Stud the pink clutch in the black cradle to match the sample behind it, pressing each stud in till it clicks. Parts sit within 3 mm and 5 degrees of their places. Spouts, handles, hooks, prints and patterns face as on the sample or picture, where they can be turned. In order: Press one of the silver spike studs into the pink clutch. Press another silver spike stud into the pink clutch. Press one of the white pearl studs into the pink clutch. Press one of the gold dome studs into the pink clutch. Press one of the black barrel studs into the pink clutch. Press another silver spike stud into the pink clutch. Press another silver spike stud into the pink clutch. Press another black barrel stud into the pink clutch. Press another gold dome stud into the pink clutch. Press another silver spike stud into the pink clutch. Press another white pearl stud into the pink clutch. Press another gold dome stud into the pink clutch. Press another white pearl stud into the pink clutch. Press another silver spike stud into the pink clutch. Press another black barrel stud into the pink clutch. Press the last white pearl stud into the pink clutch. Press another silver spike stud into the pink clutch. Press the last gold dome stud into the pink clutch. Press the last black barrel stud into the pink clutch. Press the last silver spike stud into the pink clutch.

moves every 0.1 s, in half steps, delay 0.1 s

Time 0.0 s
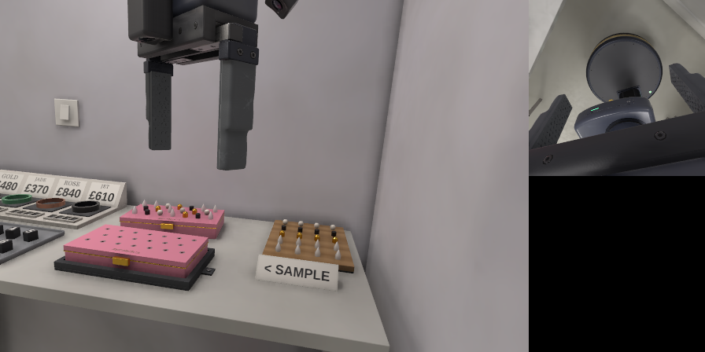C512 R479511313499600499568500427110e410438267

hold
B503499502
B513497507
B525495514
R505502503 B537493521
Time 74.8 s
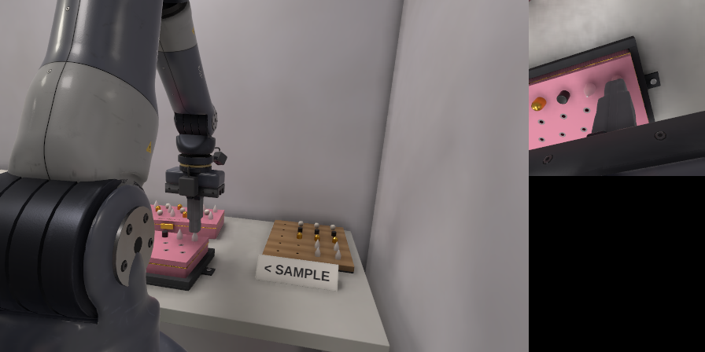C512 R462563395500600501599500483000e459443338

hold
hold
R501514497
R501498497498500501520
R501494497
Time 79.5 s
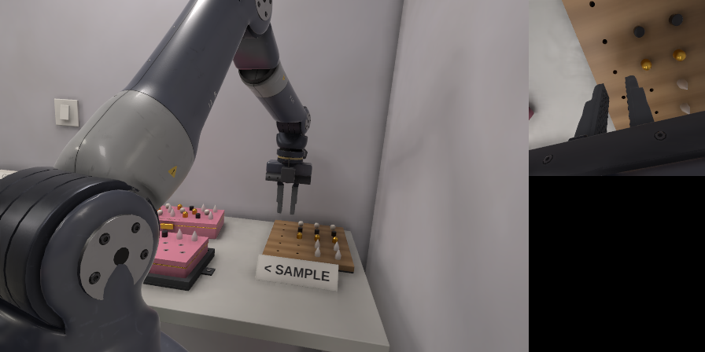C512 R515561431500600500599500483021e482461363

R551534532
R527530517
R510516506
R503504501
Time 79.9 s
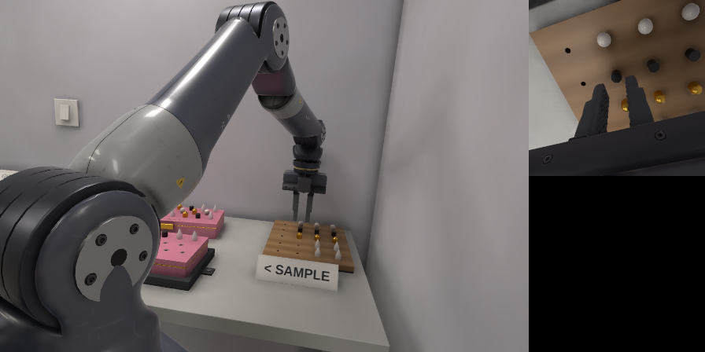C512 R524568438500600500599500483021e490472370

hold
hold
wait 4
R499514498
R497528499
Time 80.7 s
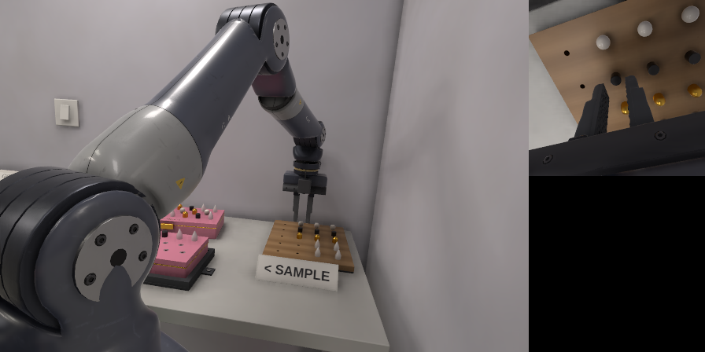C512 R524569438500600500599500483021e490472370

R497532499
R499524498
R501512497
R501502497
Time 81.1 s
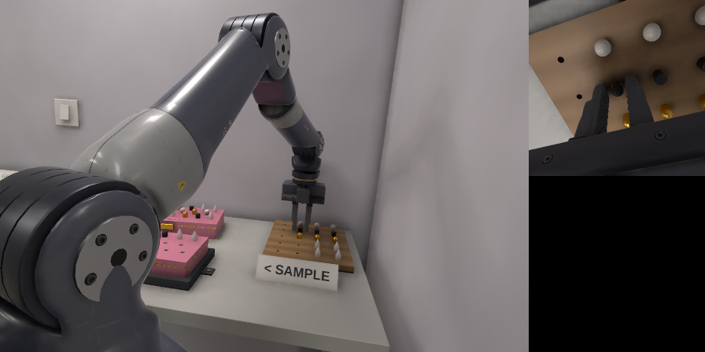C512 R524575438500600500599500483021e491475372

hold
R499498498500500500479
hold
hold
hold
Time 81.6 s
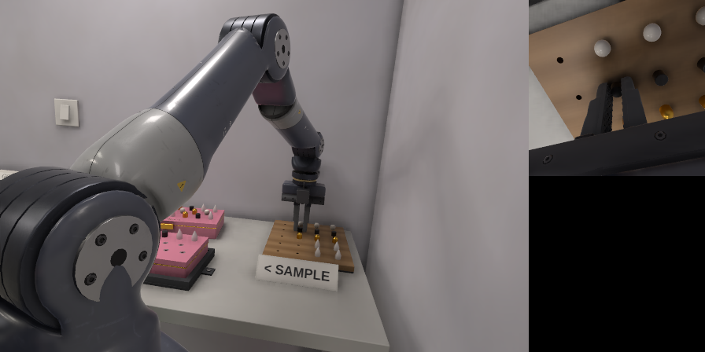C512 R524575438500600500599500483012e491475372

R501496497
R501478497
R498454496
R487426493
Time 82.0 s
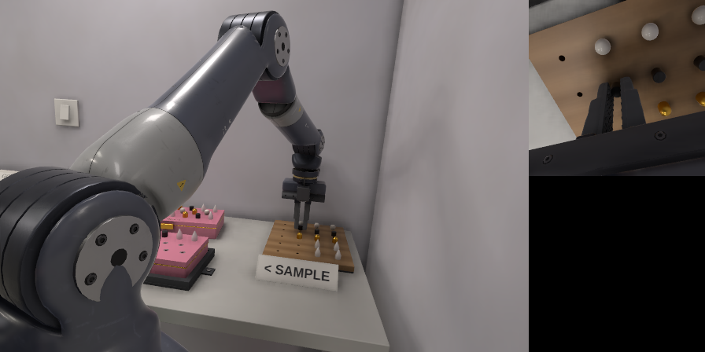C512 R524572438500600500599500483011e491474372

R471412488
R441434475
R415468464
R400488461
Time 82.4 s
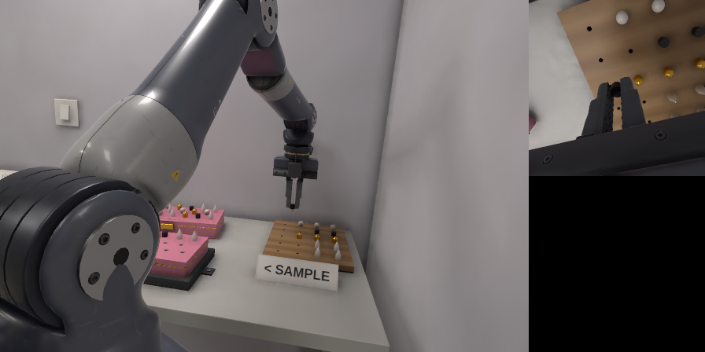C512 R515558434500600500599500483011e485464365

R397496460
R396498458
R396498458
R397498460
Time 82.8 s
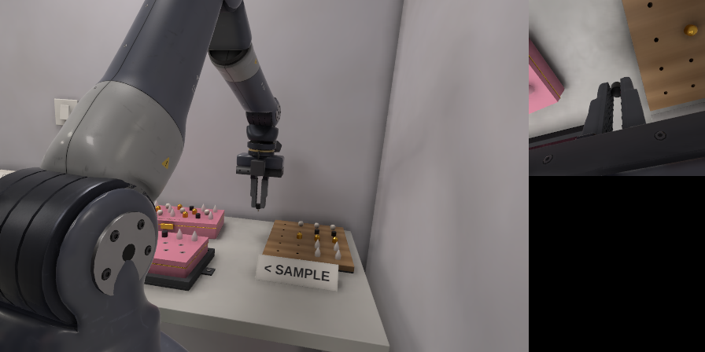C512 R492557425501600500599499483011e473454357

R397498460
R396498458
R399498459
R399498459
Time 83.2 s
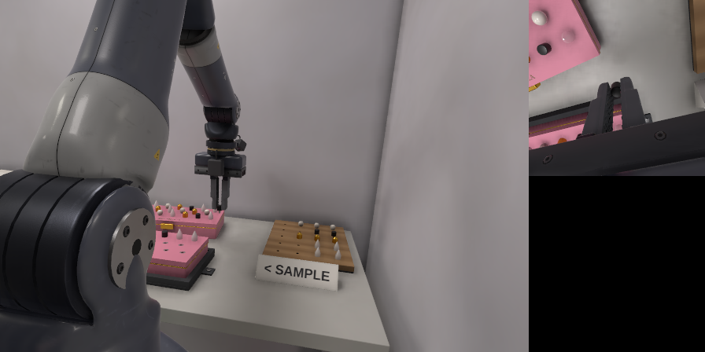C512 R469557416501600500599499483011e463448350

R399498459
R396498458
R397498460499500503500
R397500460
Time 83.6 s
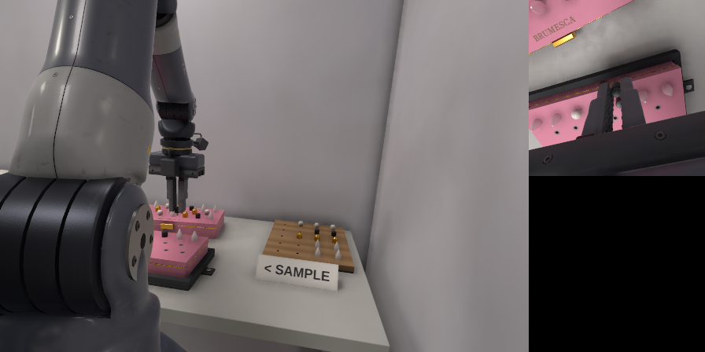C512 R446556407501600500599499483011e454445343

R399500459
R399500459
R402502461
R425510470
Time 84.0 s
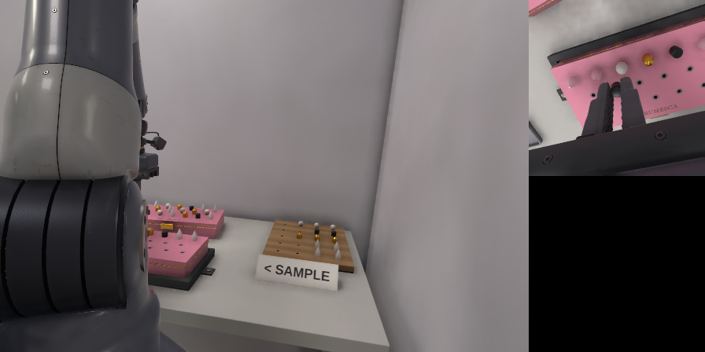C512 R424557399501600500599499483011e447444338

R451516481
R477516492
R495512496
hold
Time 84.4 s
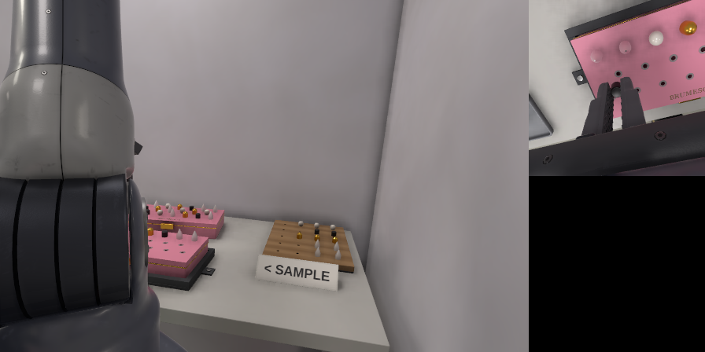C512 R415560395500600500599500483011e442444339

hold
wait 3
R503500501
hold
hold
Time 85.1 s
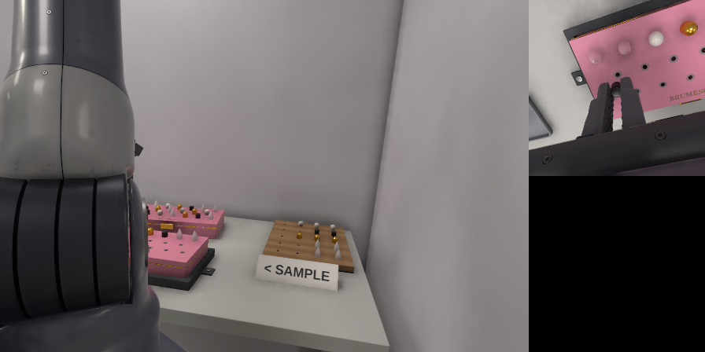C512 R415561395500600500599500483011e442445339

hold
R503512501
R504524503
R504524500
R504520498
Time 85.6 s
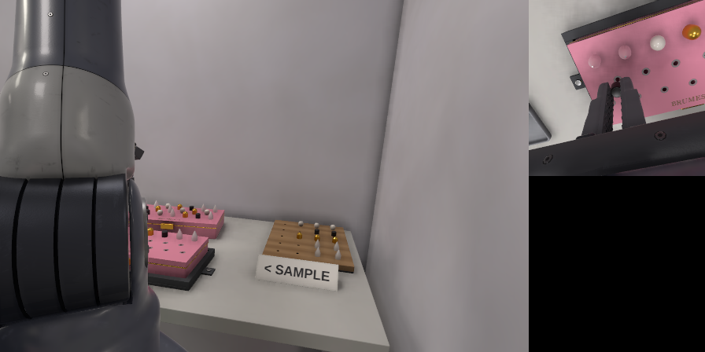C512 R415563396500600500599500483011e441446341

R501520497
R500520500
R502518499
R502524499
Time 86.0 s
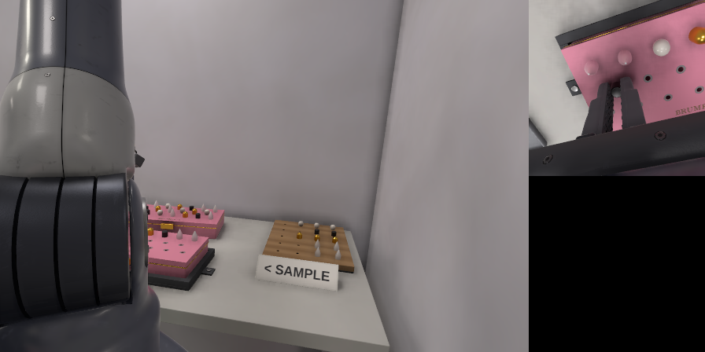C512 R416567396500600500599500483011e440447344

R502524499
R501518497
R501506497
R501498497
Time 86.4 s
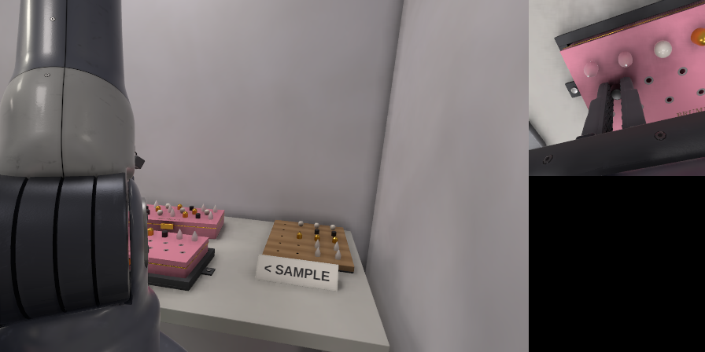C512 R416568396500600500599500483011e440447344

R501494497
hold
R502494499
hold
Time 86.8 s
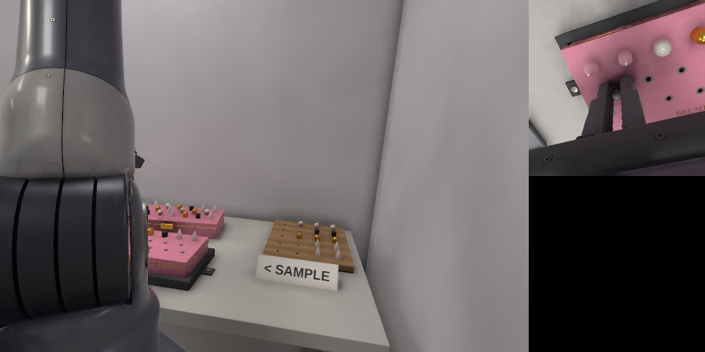C512 R415567396500600500599500483011e440447344

hold
hold
R502494499
R502490499
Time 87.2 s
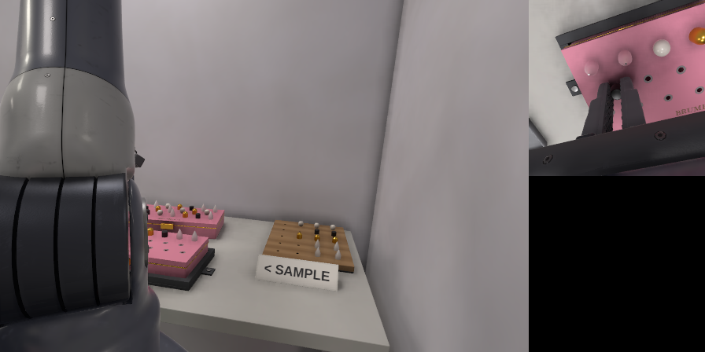C512 R416567396500600500599500483011e440447343

hold
hold
R499504498
R501508497
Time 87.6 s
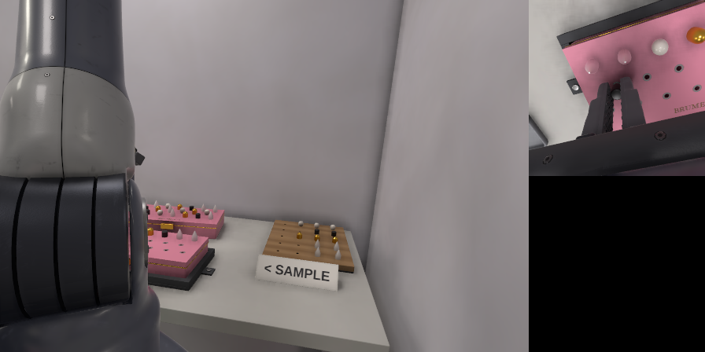C512 R416566396500600500599500483011e440446343

R502510499
R502508499501500502510
R502504499500500500508
hold
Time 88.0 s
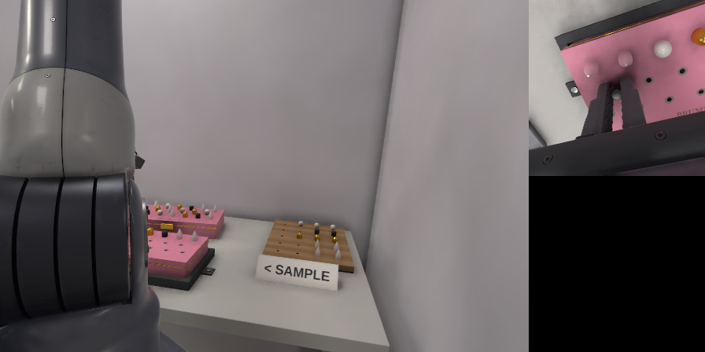C512 R416568396500600500599500483016e440447344

hold
R501496497
R501484497
R502472499
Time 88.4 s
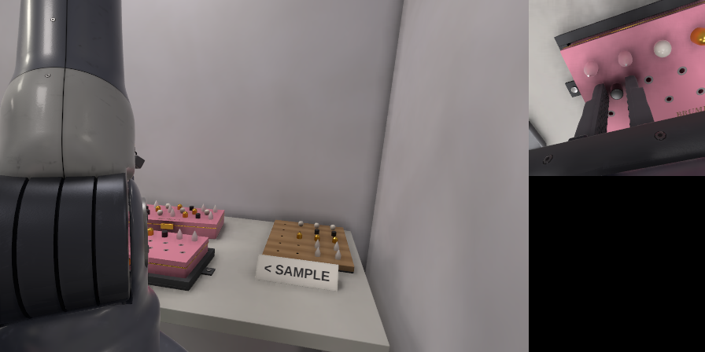C512 R416567396500600500599500483020e440447344

R502478499
hold
hold
R502500499501500502481
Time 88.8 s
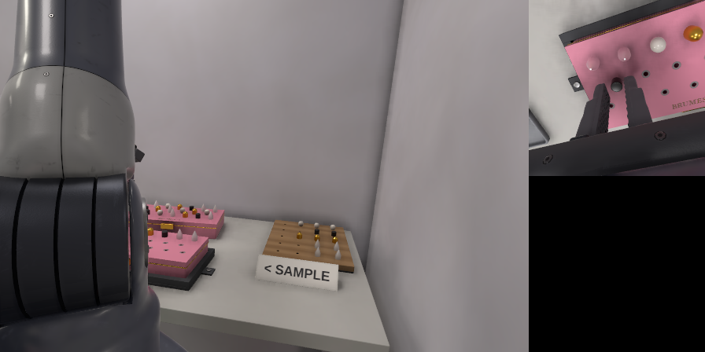C512 R416564396500600500599500483019e441446341

hold
R502498499500500500500
hold
R501500497
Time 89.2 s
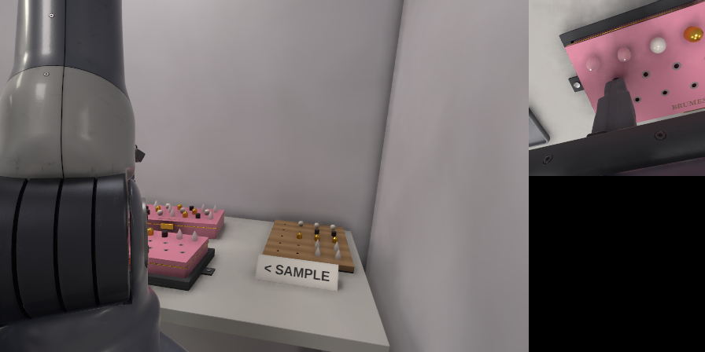C512 R416564396500600500599500483000e441446341

R501508497
R502514499
R502518499
R502524499
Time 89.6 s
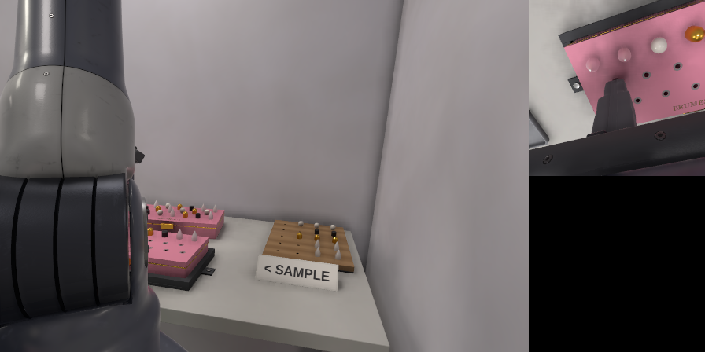C512 R416565396500600500599500483000e441446342

R502530499
R500532500
R500534500
hold
hold
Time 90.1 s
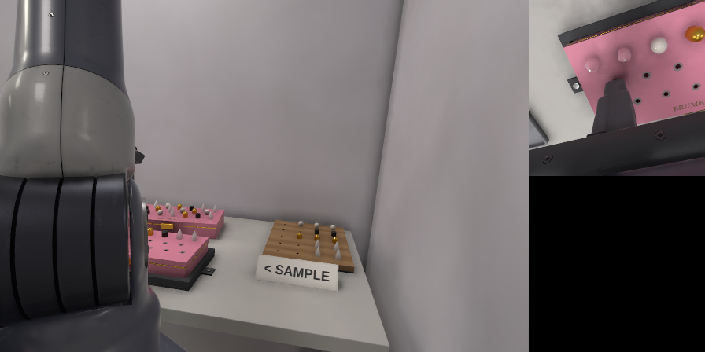C512 R416565395500600500599500483000e441446342

R502514499
R502498499500500500520
R502494499
hold
hold
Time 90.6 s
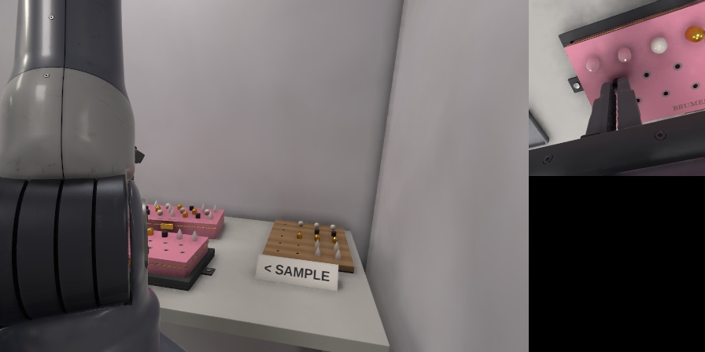C512 R416565396500600500599500483010e441446342

hold
hold
R502500499
R502506499
R502512499
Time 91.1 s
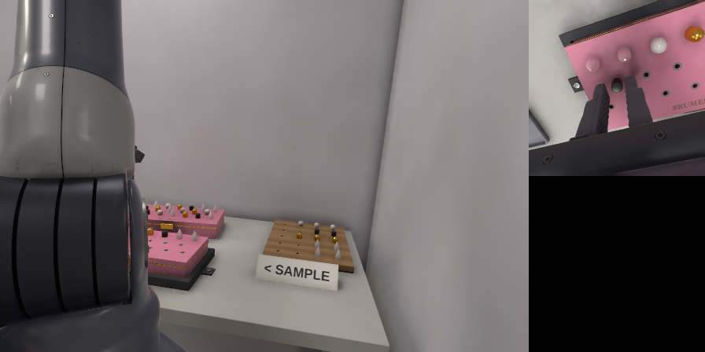C512 R416565396500600500599500483020e441446342

R502514499
R501510497
R501504497
hold
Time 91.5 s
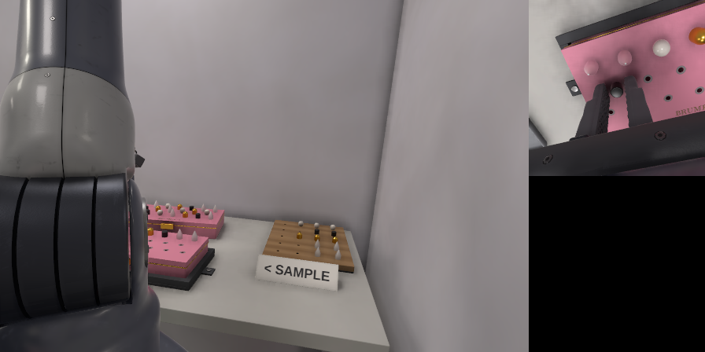C512 R416567396500600500599500483020e440447343

R502500499500500500480
hold
hold
hold
hold
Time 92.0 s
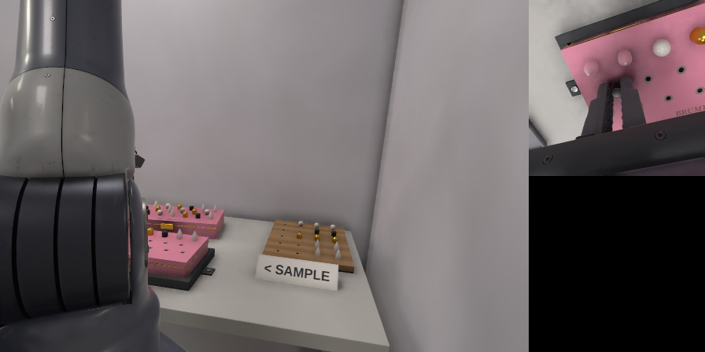C512 R416567396500600500599500483011e440447343

R502496499
R502494499
R502492499
hold
hold
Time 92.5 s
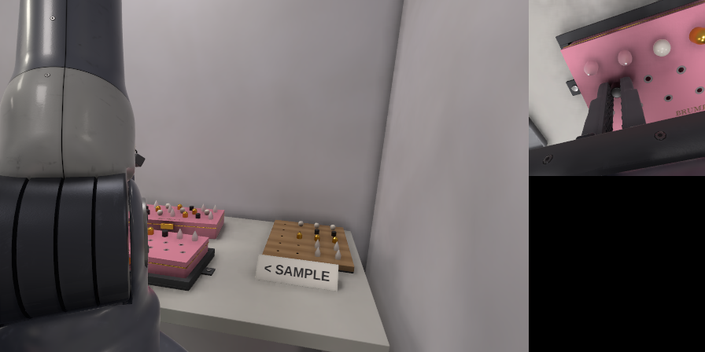C512 R416567396500600500599500483011e440447343

hold
R499500498
R499502498500500500510
R502502499
hold
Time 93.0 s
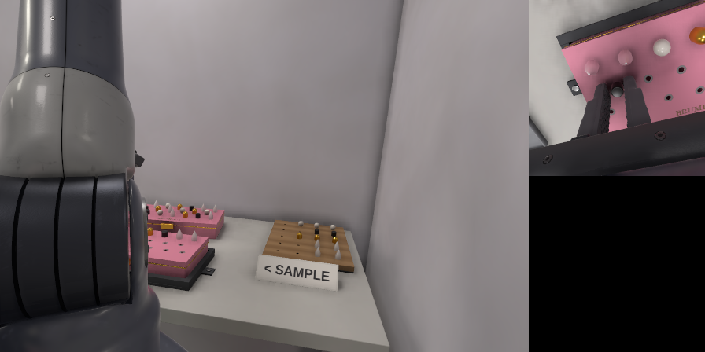C512 R415567396500600500599500483021e440447343

hold
R501496497
R501478497
R506458499
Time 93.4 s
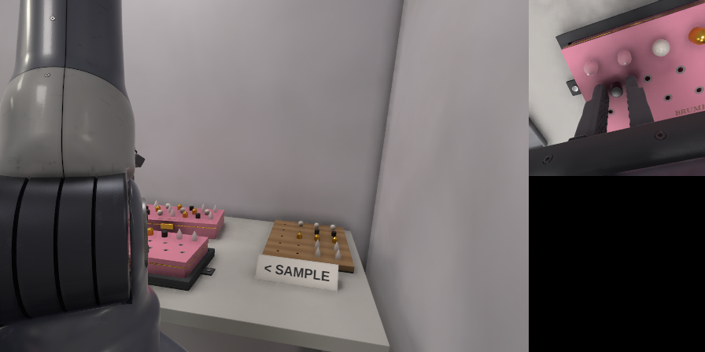C512 R415566395500600500599500483021e440447343

R528448506
R553452515
R578474522
R596496526
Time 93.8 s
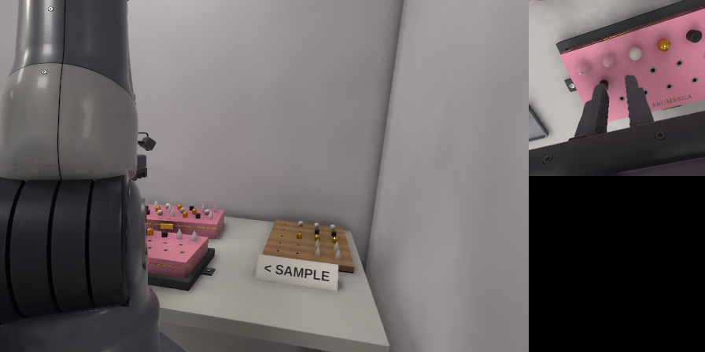C512 R423556398499600500599501483021e445443337

R601504528
R601504528
R603504527
R603506527501500497500
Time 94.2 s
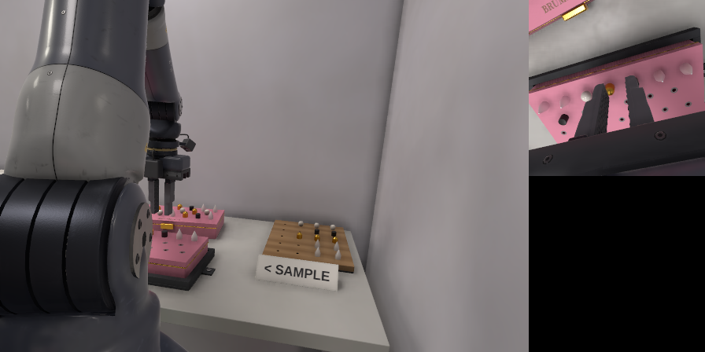C512 R445557404499600500599501483021e452444340

R603506527
R603506527
R601504528
R603504527
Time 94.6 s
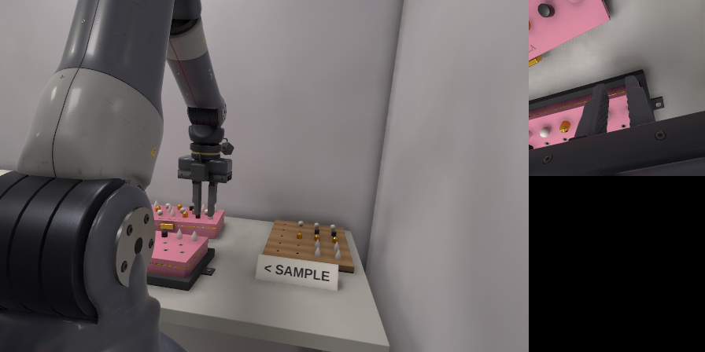C512 R467558411499600500599501483021e460446345

R602506525
R600506526
R600504526
R601504528
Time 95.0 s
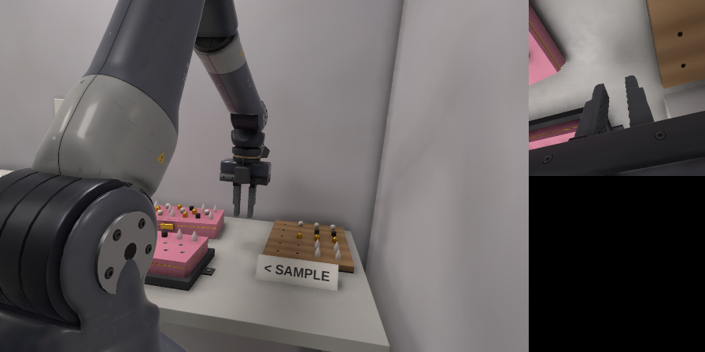C512 R489560417499600500599501483021e469450351

R600504526
R597506525
R595516524
R587526524
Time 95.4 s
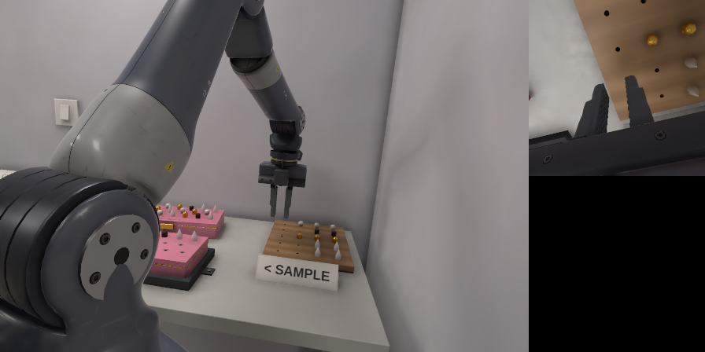C512 R511561423499600500599501483021e480456358

R563532516
R535532506
R514518501
hold
